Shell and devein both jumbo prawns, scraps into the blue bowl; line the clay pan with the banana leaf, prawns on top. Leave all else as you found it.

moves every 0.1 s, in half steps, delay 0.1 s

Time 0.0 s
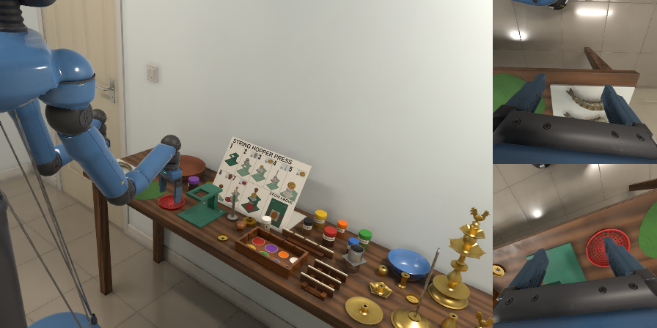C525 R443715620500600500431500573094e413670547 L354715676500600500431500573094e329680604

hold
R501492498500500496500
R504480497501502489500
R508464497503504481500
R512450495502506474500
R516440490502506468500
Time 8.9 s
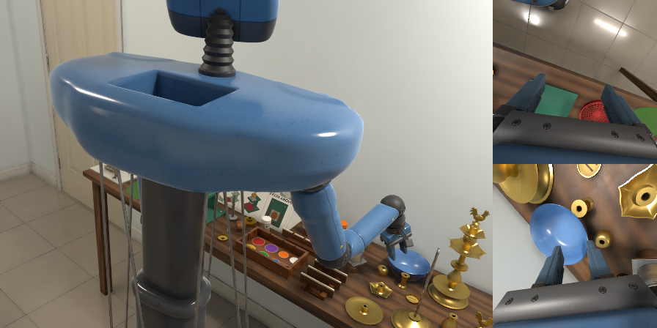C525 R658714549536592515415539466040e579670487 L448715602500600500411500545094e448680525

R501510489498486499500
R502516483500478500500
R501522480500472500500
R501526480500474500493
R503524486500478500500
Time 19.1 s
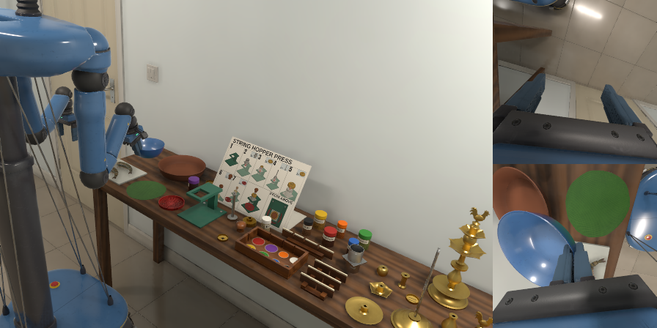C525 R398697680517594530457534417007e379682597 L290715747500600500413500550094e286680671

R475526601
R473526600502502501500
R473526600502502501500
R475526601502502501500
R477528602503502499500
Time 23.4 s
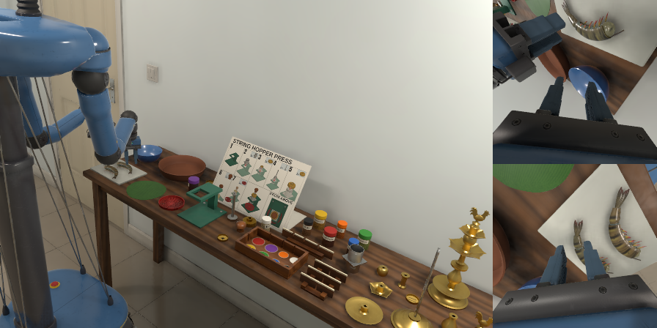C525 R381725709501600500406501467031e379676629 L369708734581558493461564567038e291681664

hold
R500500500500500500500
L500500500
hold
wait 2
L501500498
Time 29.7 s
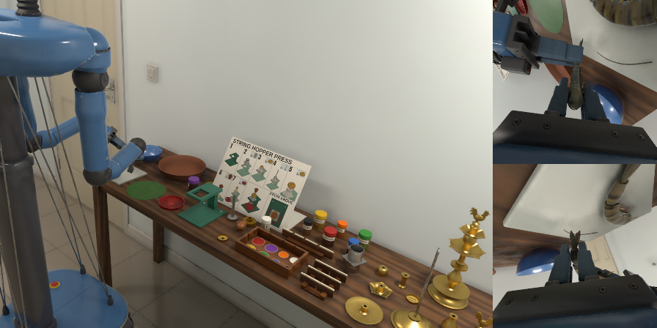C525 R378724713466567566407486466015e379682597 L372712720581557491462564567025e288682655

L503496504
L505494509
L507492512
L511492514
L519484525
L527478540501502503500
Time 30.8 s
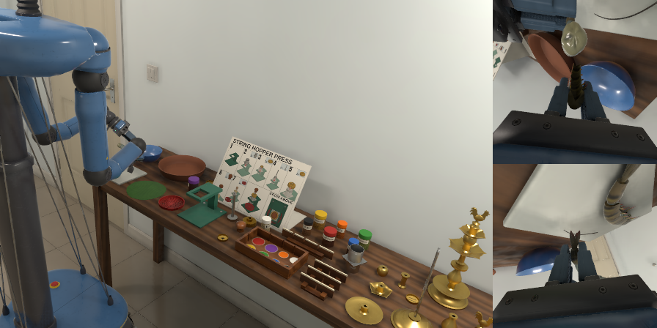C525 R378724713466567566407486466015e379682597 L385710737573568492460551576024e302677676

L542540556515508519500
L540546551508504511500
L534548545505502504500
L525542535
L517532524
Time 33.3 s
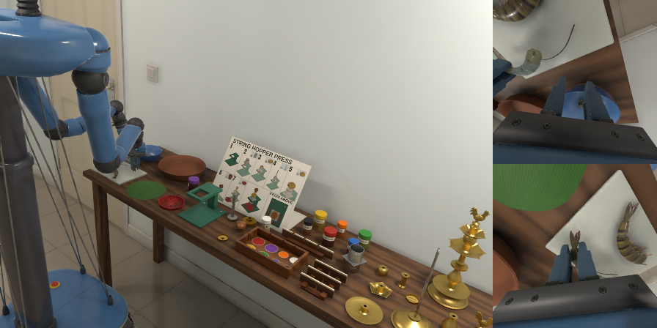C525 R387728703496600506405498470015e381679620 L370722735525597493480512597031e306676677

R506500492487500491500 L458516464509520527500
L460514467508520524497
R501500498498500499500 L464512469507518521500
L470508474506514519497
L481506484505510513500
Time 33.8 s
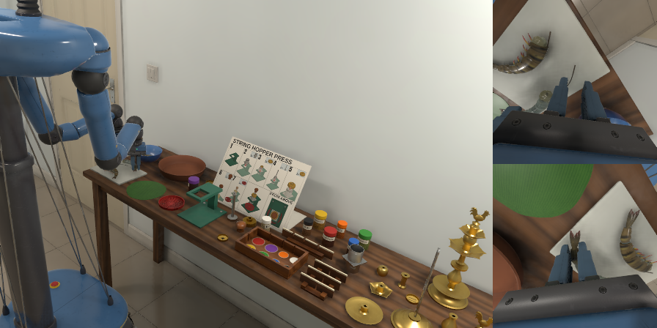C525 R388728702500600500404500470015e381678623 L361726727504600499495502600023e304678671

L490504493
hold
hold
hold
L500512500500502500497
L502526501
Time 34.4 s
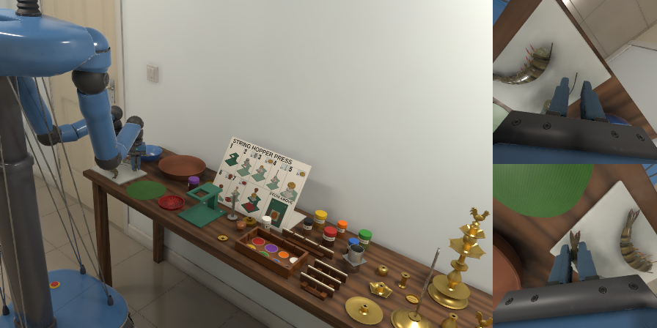C525 R388728702500600500405500470015e381678623 L359727726500600500498500600022e303678669

L501534503
L501534503
L500530500500500500497
L498522499
L500512500500500500497
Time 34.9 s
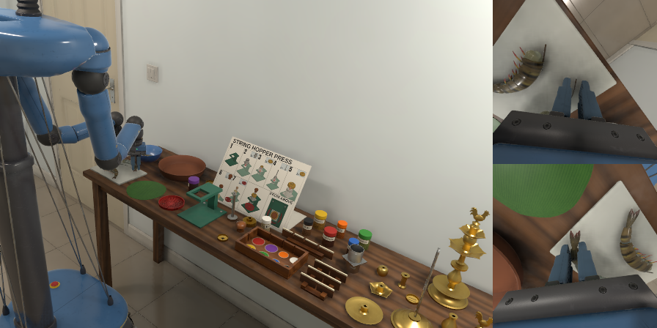C525 R388729702500600500405500470015e381678623 L359735726500600500499500600016e303678669

hold
L500502500500500500497
hold
L500502500500500500497
hold
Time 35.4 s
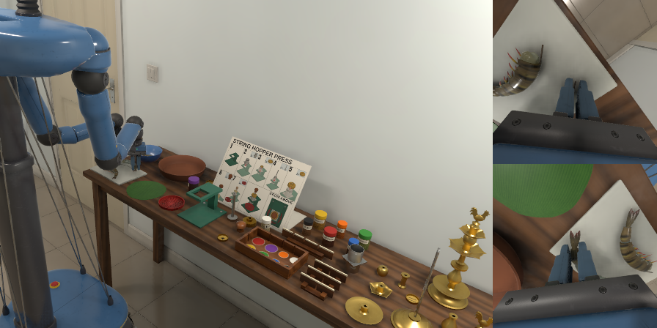C525 R388728702500600500405500470015e381678623 L359736726500600500499500600010e303678669

L499502497500500500497
hold
hold
hold
L500482504
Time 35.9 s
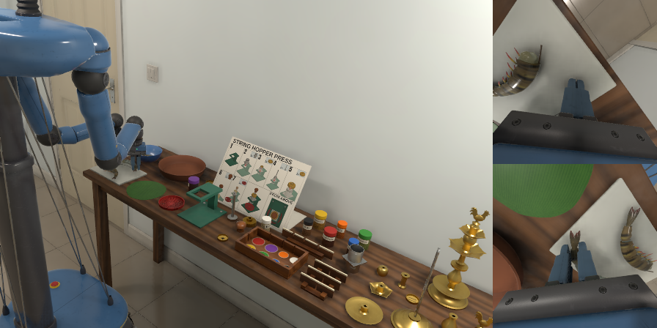C525 R388728702500600500405500470015e381678623 L359736726500600500499500600001e303679669

L501458512500498500507
L509434522501494503500
R497500501 L517424528500490504500
R487504509 L530440535500480509500
R475510519 L537466538500470513500
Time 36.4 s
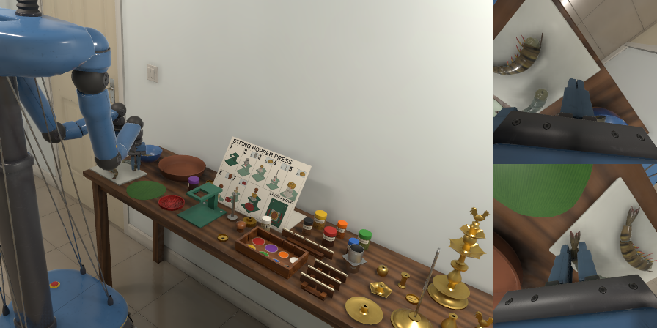C525 R388729702500600500404500470015e381678623 L362722731498600500492500600001e307677673

R467516526 L543480539501466516500
R466522528 L545486540501466516500
R476524517 L546496543502466514500
R488522505500502500513 L546504547502468514500
R497514501 L542512543501474512500
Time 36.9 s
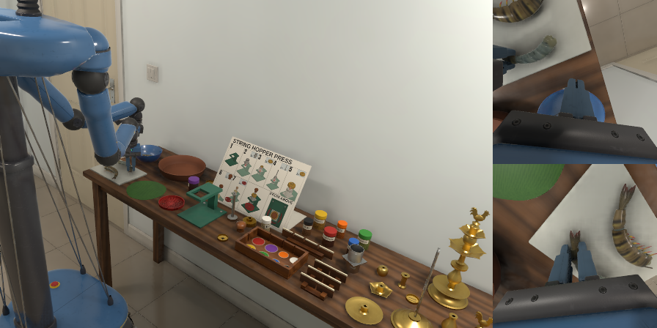C525 R380735708500600500404500471015e379676628 L375719744482598498459495591001e328661690

L537518538501480507500
L530524530500488504500
L522524524501494503500
L516524517
L507514508
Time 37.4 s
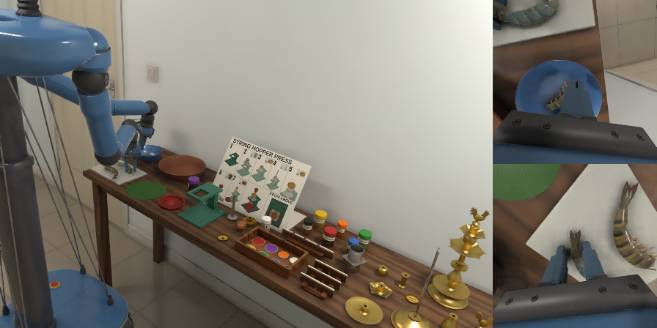C525 R380735708500600500404500471028e379676628 L383724752477597496450492586001e341640703

R499496497 L502504501
R498482499
R497464496500500500503
R483456480500504500500
R466458461500510500500
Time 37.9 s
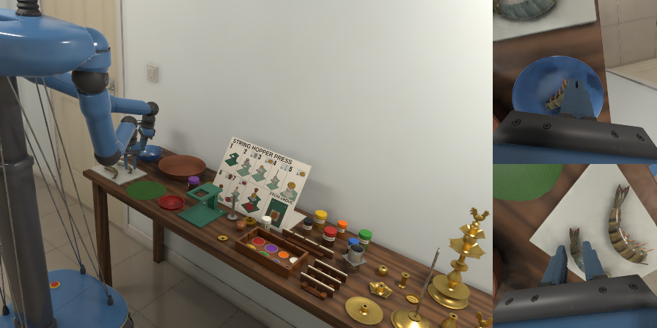C525 R379729706500600500404500472028e379677627 L383725752478597496450492586001e342639703

R453474446500514500500
R447490441500516500500
R456500449500514500500
R470500465500508500500
R486500484499504502500
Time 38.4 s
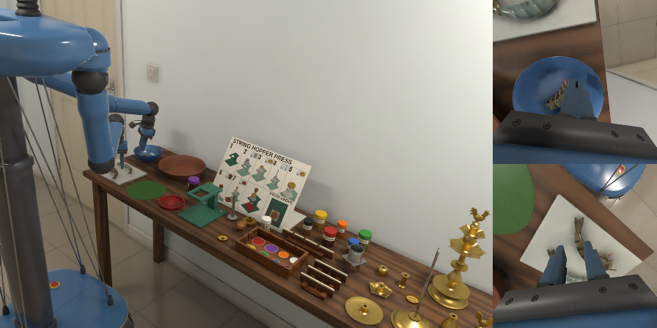C525 R367725693500600501401500484031e376680615 L383725752478597496450492586001e342639703

R495500496
hold
R500500500
R500502500500500500497 L498500499500500500519
R501512498
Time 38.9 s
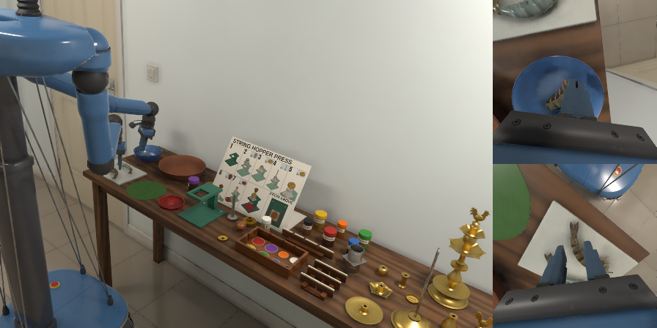C525 R366725693499600500401500485031e376680615 L383725752478597496450492586001e342639703

R501526498499500497500 L500500500
R502534496
R501532498500500500500
R499530497500500500497
R499524497 L500494500500500500517
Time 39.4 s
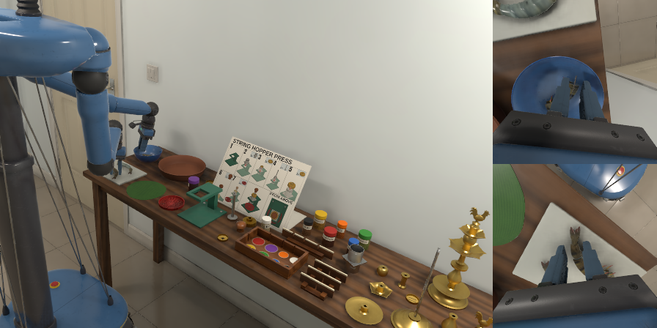C525 R367734692501600499401500485025e376680614 L383725752478597496450492586020e342638703

R500514500500500500497 L500480500499500497500
R500504500 L499470497500498496500
R500498500502500501497 L494472490498496486500
L490480484496494476500
R498500499500500500497 L488488479496492471500
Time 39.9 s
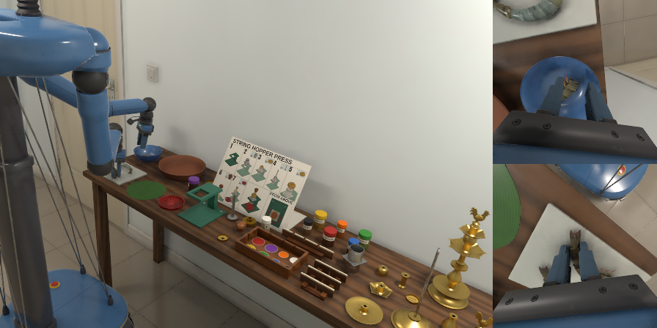C525 R367736692500600500401500485019e377681613 L383720751486599495448497585037e336648699

L488492479497492470500
R500498500500500500497 L488494479497492470500
L489494481497494470500
R500500500 L494494486496496476500
L496494489496496485500
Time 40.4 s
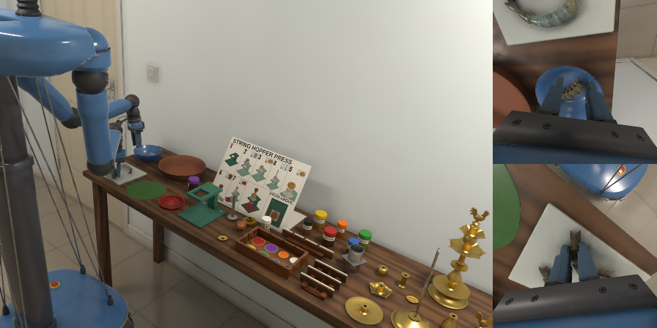C525 R367736692500600500401500485016e377681613 L379717745516598491444516581037e319666690

L498496495499498493500
hold
hold
hold
hold
R499496502505500503500 L493498492499498493500
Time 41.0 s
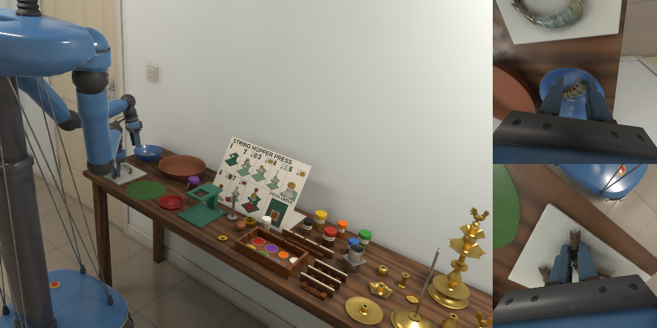C525 R367736692500600500401500485015e377681613 L379717745519598491444519581037e317667689

R498494504511498505500 L486496482498496486500
R498492504518496509500 L481494471498494477500
R497488505526496510500 L476490464497492470500
R496486505530496512500 L471486459494492466500
R495486506531494513500 L469484458495492464500
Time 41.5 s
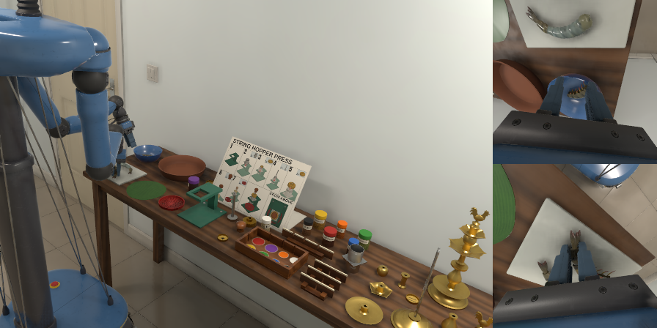C525 R366733694492598519402495481015e378682604 L373715737541590490445534576037e305676678

R496486507531494515500 L471486459497492465500
R496484507531494515500 L471488459495492464500
R496484507531494513500 L471486459495492464500
R496484507531496513500 L468486460495492464500
R495482506531496515500 L469486458497492465500
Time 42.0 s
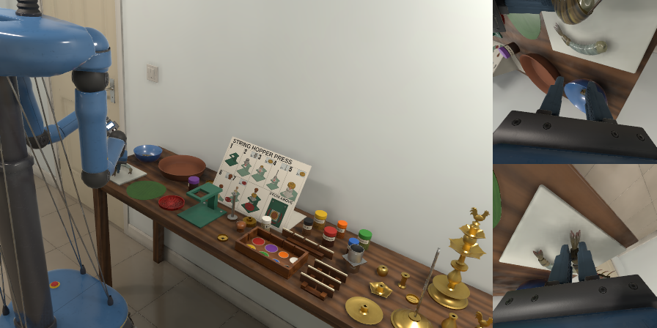C525 R365729696478586545404490474015e379682589 L365711726570571491454554570037e290682660

R496482505531494515500 L472486457498492468500
R497484505530494512500 L483490454496494476500
R497484505528496511500 L495494451496496485500
R498488504520496510500 L502498454499498493500
R499492502513498506500 L506502461
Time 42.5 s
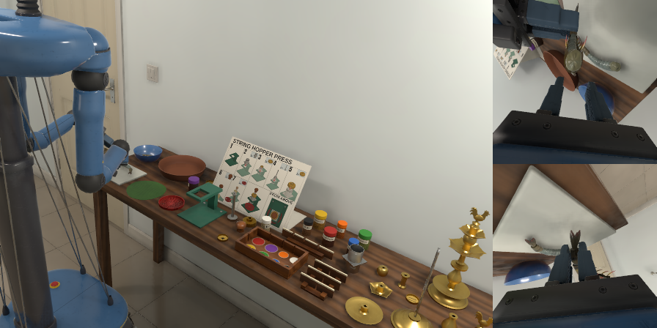C525 R364725697467569564407487466015e377681580 L361708713583556493462564567037e283682643

R499496502507500504500 L504502478
hold
hold
hold
hold
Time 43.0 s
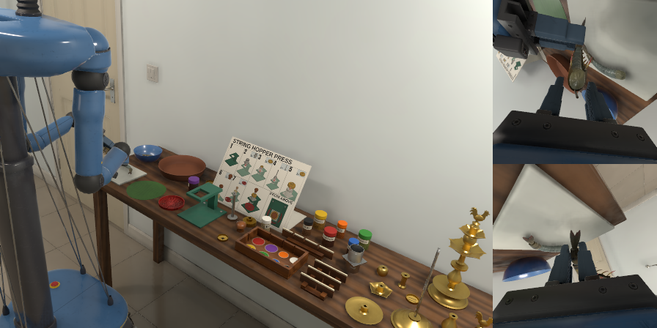C525 R364724698466567566407486466015e377681579 L361709711583556493462564567037e281682641

L504506493497502501500
L503510484495504502500
L496512480496504503500
L488510479496502503497
L486508480497502501496
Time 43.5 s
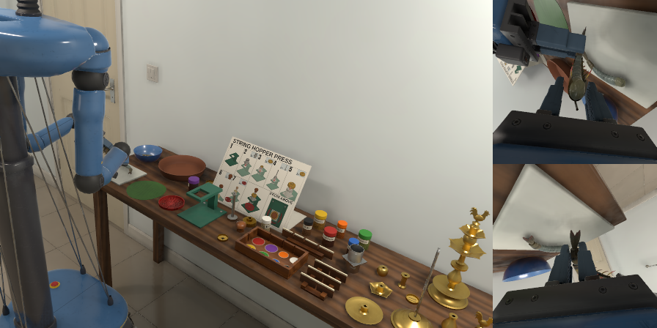C525 R364724698466567566407486466015e377681579 L361711707582557490463565566037e281681640

L488508483500500500500
L493504492
L497502496500500500497
L500500500
L500500500500500500497
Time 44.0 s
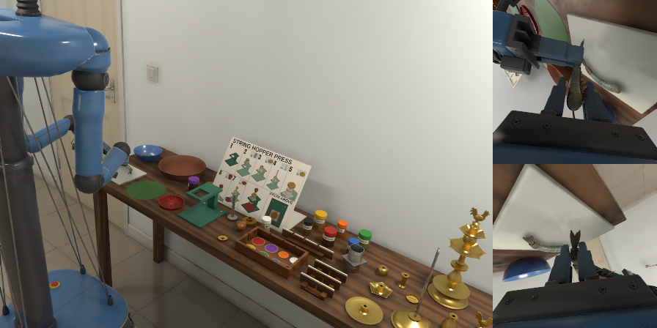C525 R364724698466567566407486466015e377681579 L359712704582557489463566566030e280681637

hold
L500498500500500500497
hold
L500500500500500500497
L500500500
hold
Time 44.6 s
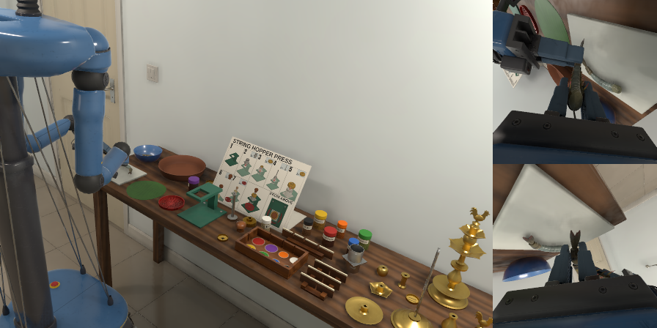C525 R364724698466567566407486466015e377681579 L359712705582557489463566565024e280681637

hold
L503496504
L505494509
L507492512
L512490517
L521484530
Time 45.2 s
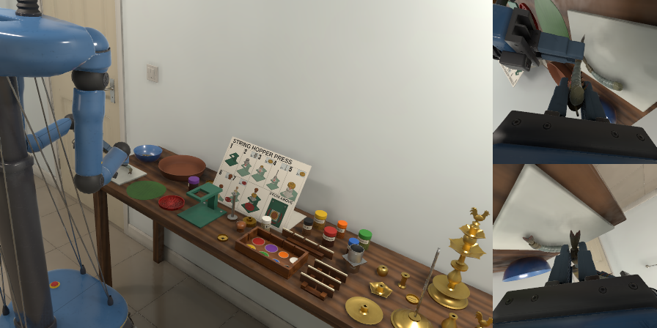C525 R364724697466567566407486466015e377681579 L360711707582557489463566566024e281682640

L532478544502502501500
L543482557507504508500
L556492567512506512500
L563498575514508516500
L566502579516510517500
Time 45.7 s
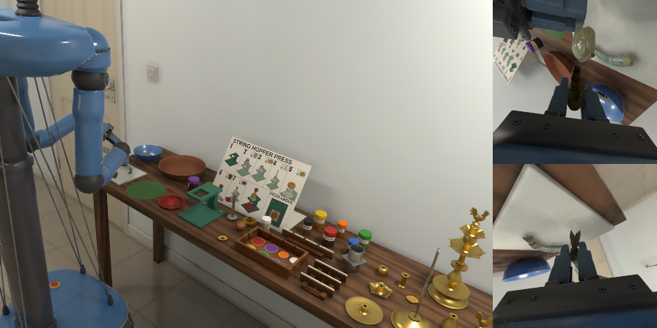C525 R364724697466567566407486466015e377681579 L372707721577563490461559571024e291682660

L567504582517510520500
L566506579517508520500
L561514575515506514500
L556524567511506510500
L546538556507504508500
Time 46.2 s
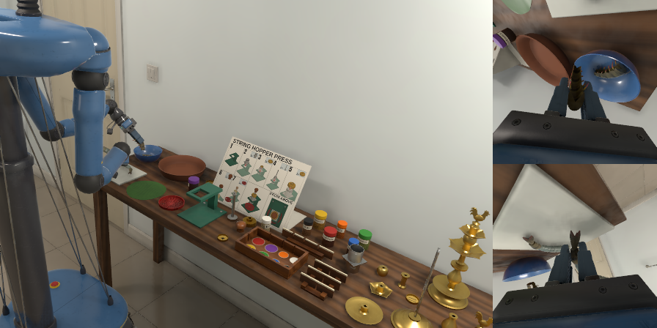C525 R364724698466567566407486466015e377681579 L390710742566575494460542582024e308673682

L539546548
L529544536
L518534527
L509520513
hold
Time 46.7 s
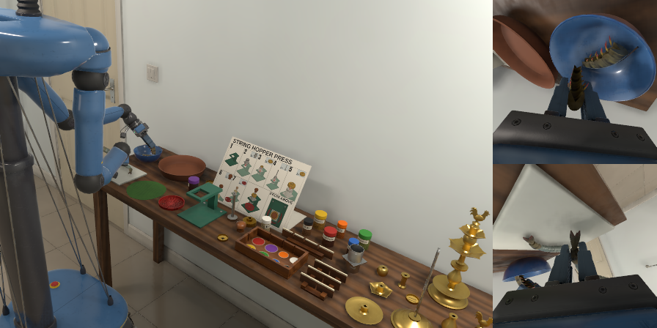C525 R364724698466567566407486466015e377681579 L400720753564577495460539583024e315667692

hold
hold
R501502498495500497500 L497500501500500500516
R502506496487502494500 L497498501
R502508496480504490500 L489484499
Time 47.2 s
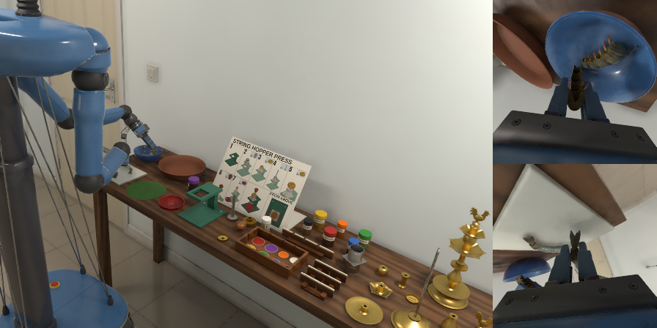C525 R364725697467569564407487466015e378681580 L399721753564577495460539583024e315667692

R503510495473504487500 L478470494
R503512495469504487500 L459460484503504504500
R504512493467506486500 L443460472505510509497
R504512493468506484500 L433480459506516514500
R504512493468506484500 L432508449511522519500
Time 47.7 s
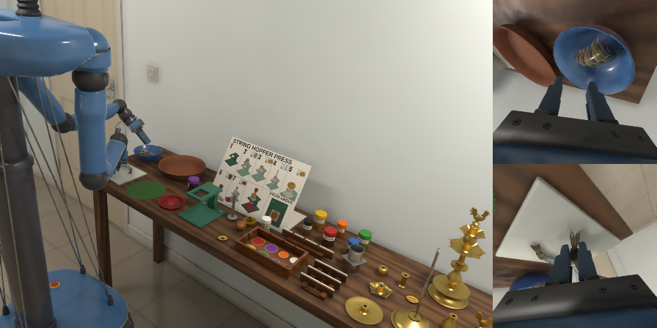C525 R365728696479587544404490474015e379682592 L389712749560580494462535586040e308672685

R504510491467506486500 L432522444512526521500
R504510491467506486500 L432524444512526521497
R504510491468506484500 L430522443511526523500
R504508493469506485500 L430522443511526523497
R504506493472504489500 L431522446512526521500
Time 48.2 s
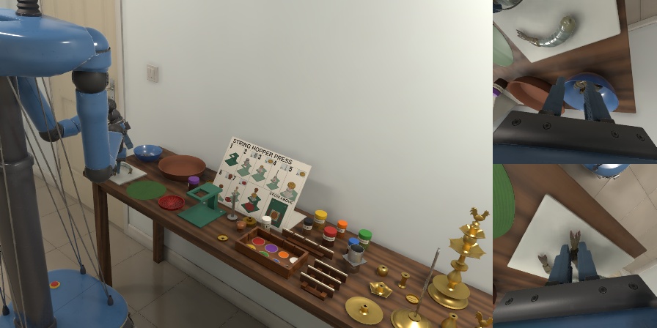C525 R366731693494599516402497482015e378682607 L370717734542591492478518596031e300678672

R502508492476504490500 L431522446512524521497
R500516496486502493500 L431520446511524523500
R501522498493500496500 L432520447509526522500
R501516498 L436520449510524520500
L441518453511522519500
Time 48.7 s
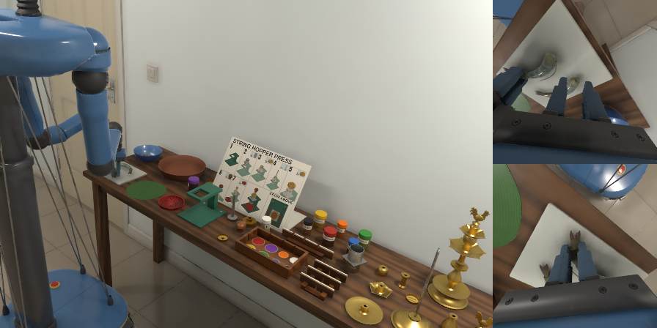C525 R367735692500600500401500484015e377681613 L351723720521598495499505600028e291682658

L453512464508516515500
L468508475504512511500
L484506488502506505500
L496502498
hold
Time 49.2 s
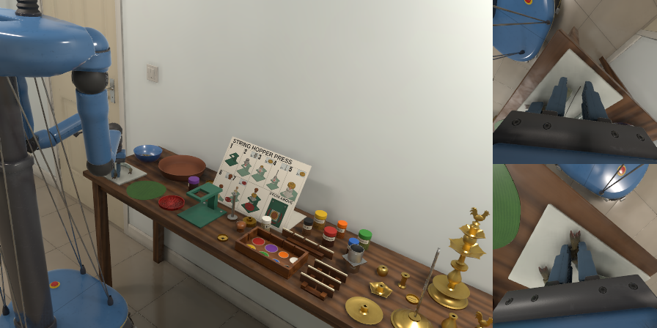C525 R367735692500600500401500484015e377681613 L341726713511599499511499599028e286682651

hold
L505502503500506500497
L510504507500512500500
L515506514498518499500
L521510517499522497500
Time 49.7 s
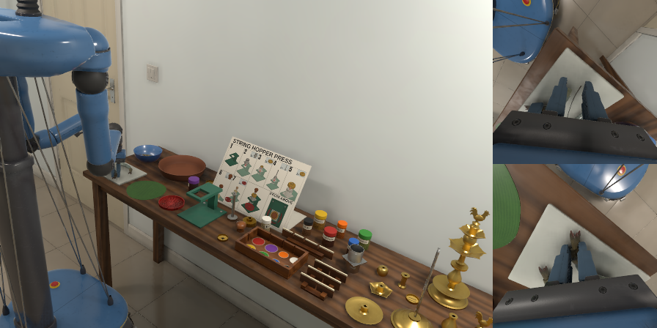C525 R367735692500600500401500484015e377681613 L342726714511599499515500599028e287682653

L522512515499522497500
L519514511500518500500
L513518506500510500500
L508522502501504498500
L505524498501502498497
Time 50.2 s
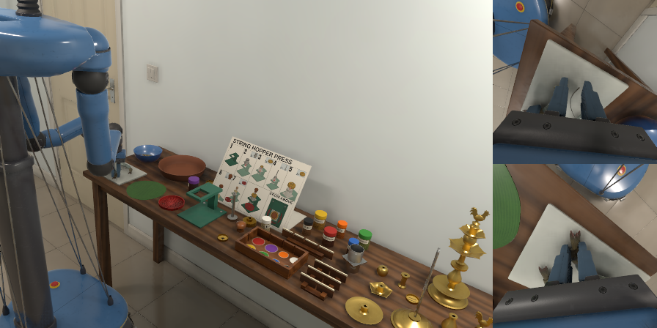C525 R367736692500600500401500484015e377681613 L347731717512599496532500595025e291682658

L505520498
L503512499500500500497
hold
L501502498500500500497
hold
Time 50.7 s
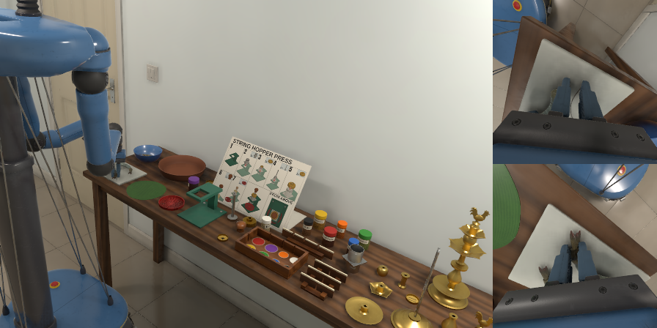C525 R367735692500600500401500484015e377681613 L348734717512599496532500595015e291682657

L500498500500500500497
L500498500
L500500500500500500497
hold
L500500500500500500497
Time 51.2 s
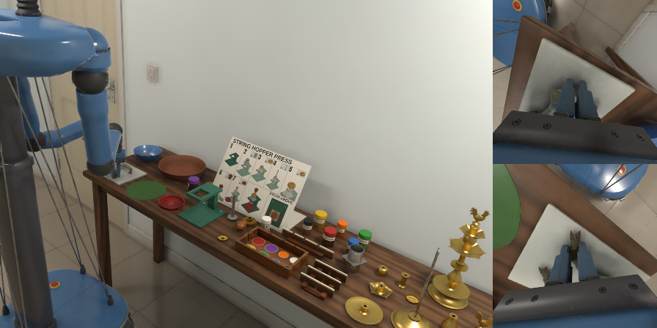C525 R367735692500600500401500484015e377681613 L348735717512599496532500595009e291682657

hold
L500498500500500500497
L500496500501506503500
L503496504502514505516
L505496504504524506500
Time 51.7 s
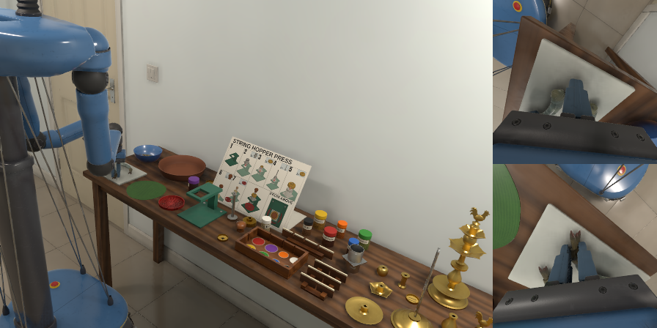C525 R367735692500600500401500484015e377681613 L348734717511599496534500594000e291682658

L505492507505530509500
L507490508506532510500
L508492506506532510500
L505494504505524509500
L503496504502516505500
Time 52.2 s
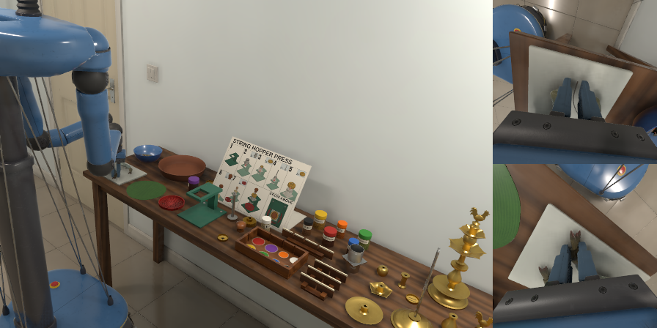C525 R367735692500600500401500484015e377681613 L350732719502600499560500580016e296681661

L501498503501508503500
hold
hold
L499508497501500498500
L499516497501502498497
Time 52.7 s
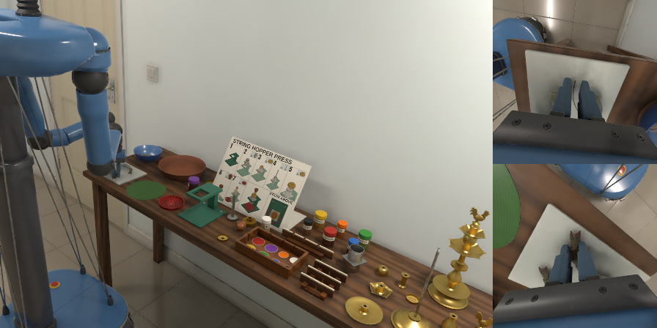C525 R367735692500600500401500484015e377681613 L351732719500600500564501577016e296681662

L500518500
L500516500
L500510500
L500504500500500500497
hold
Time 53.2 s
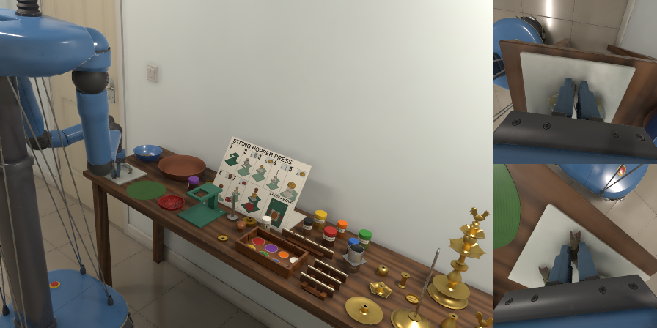C525 R367735692500600500401500484015e377681613 L350736719500600500565500576010e296681661

L500502500500500500497
hold
L500502500500500500497
hold
hold
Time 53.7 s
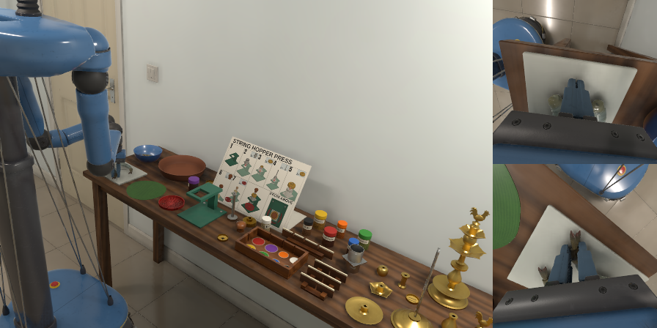C525 R367735692500600500401500484015e377681613 L350736719500600500565500576001e296681661

hold
L501486503
R500500500500500500513 L500466509500500500508
L505442518500498500500
L513430524501494503500
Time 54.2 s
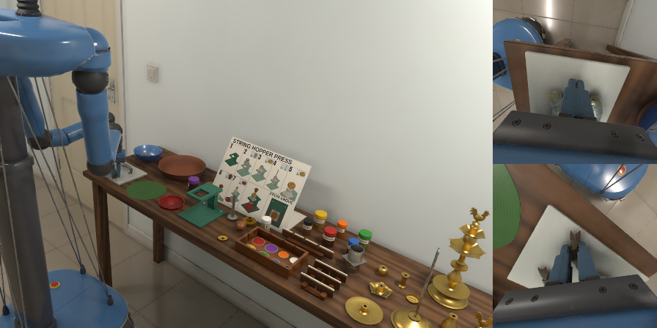C525 R367736692500600500401500484015e377681613 L351731721500600500565500576001e296681662

L529440532502484505500
L544460537504474511500
L550474538503470512500
R502496501 L553482537503468512500
R500480500 L554488540504468511500
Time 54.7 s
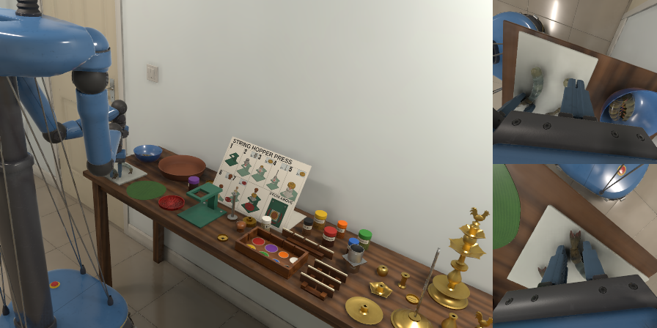C525 R367735692500600500401500484028e377681613 L362718731491600501545503589002e311675675

R502464501500500500505 L556492545504470511500
R516454499500492500500 L559498549504470511500
R533456496500480500500 L559504551504470511500
R548472492500472500500 L555514547503476508500
R558490491500468500500 L545522540502484505500
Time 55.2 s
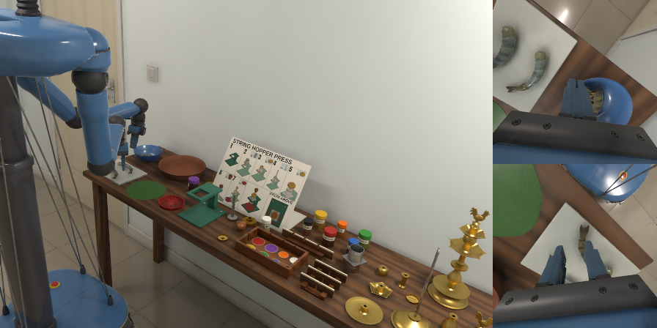C525 R373725692500600501404500472033e378681613 L378719744480598500518504598002e330659690

R563496490500466500500 L532526529503492504500
R560496491498466499500 L520524519502498501518
R560498491499466497500 L509516509
R561498490501464498500
R561496490500464500500
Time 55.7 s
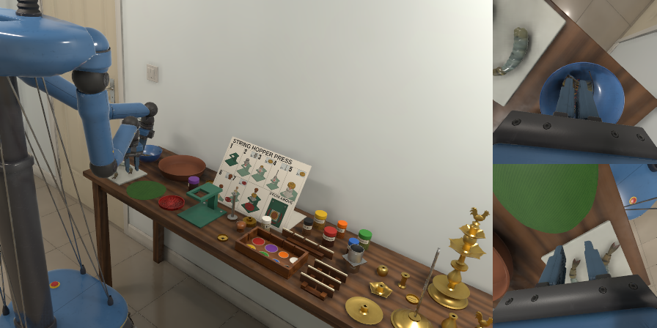C525 R389725689500600500416500445033e380681611 L383724748478598500514503599017e338650696

R560496491500466500500
R562498492501466498500
R564500491501466498500
R571508490498474499500
R574520489498482499500
